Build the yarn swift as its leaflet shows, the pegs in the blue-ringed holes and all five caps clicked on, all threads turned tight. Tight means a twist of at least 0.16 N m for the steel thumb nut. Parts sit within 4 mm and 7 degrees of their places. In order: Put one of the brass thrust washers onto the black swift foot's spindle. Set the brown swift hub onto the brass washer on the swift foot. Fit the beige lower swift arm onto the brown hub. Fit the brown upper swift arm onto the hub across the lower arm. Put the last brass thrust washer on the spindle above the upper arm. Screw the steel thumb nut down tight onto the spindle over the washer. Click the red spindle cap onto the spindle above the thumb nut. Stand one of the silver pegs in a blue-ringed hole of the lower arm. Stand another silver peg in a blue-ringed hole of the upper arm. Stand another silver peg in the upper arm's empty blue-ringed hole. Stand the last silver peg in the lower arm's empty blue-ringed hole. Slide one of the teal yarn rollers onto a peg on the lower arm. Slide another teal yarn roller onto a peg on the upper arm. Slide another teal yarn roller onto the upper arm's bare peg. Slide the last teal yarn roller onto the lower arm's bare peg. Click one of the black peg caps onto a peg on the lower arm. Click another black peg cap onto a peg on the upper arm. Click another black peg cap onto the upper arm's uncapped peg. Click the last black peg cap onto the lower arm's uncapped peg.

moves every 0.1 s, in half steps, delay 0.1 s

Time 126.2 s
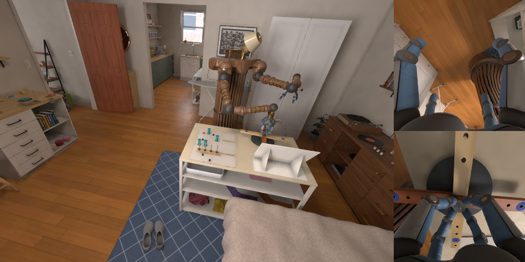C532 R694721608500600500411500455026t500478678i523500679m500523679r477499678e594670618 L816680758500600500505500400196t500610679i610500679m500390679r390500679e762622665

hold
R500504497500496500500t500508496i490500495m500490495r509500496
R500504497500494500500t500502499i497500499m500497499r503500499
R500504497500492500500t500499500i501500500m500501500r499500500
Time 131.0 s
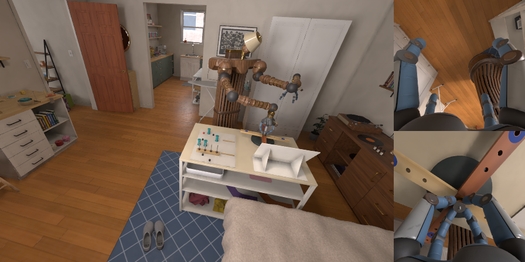C532 R694721608500600499415500552030t500475679i525500679m500524680r476500680e594633606 L816680758500600500505500400196t500610679i610500679m500390679r390500679e762622665

R500504494500568500500t500511495i485500493m500486493r512500492
R500502494501584499500t500510495i485500493m500485493r514499493
R501502496501592499500t500510495e482496498
R500502497500594500500m500485492r513499493
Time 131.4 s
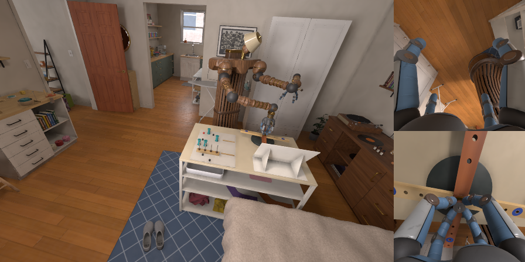C532 R694722608500600500455500589026t500478679i522501678m500523679r477501678e593635606 L816680758500600500505500400196t500610679i610500679m500390679r390500679e762622665

R500502497500594500500
R501502496500594500500e486500500
R501502496500592500500
R501502496500592500500
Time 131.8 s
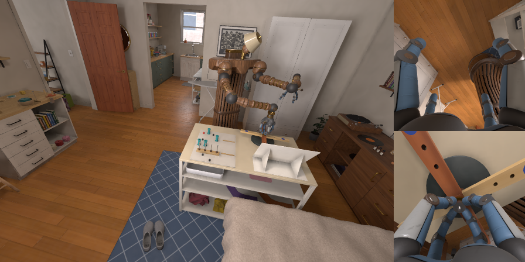C532 R694722608500600500524500597026t500478679i523500678m500523678r477501678e593639607 L816679758500600500505500400196t500610679i610500679m500390679r390500679e762622665

R501502496500594500500e483502500
R501502496500594500500
R501502496500592500500e482506501
R501502496501594499500
